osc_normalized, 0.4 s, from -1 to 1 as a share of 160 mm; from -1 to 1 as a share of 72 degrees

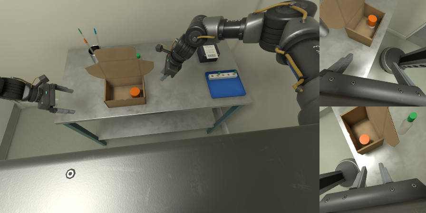R 566 -73 207, 9 40 -91, 97 -24 -1, 35. L 480 379 187, 10 -62 -78, -98 -21 5, 110. Base. Camera 110 -6 818, 42 -5 -91, -11 -99 0

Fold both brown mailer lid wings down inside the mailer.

[0.391, 0.058, 0.080, 0.043, -0.011, 0.128, 0.42, 0.727, -0.198, 0.187, 0.148, -0.007, -0.119, -0.27, 0.000, 0.000, 0.000]
